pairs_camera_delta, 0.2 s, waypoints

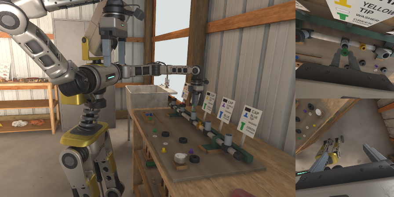R -101 -116 609, -2 97 24, -20 23 -95, 110. L 296 31 1237, -2 97 23, 23 23 -94, 24. Base. Camera 499, 2 -97 -23

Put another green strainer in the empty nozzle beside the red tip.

R: position x=+0 y=+0 z=+0 | L: position x=+0 y=+22 z=+5 rotation rx=+0.0 ry=+0.1 rz=+0.0 grip=-4 | base forward=+0 left=+0 turn_left=+0.0
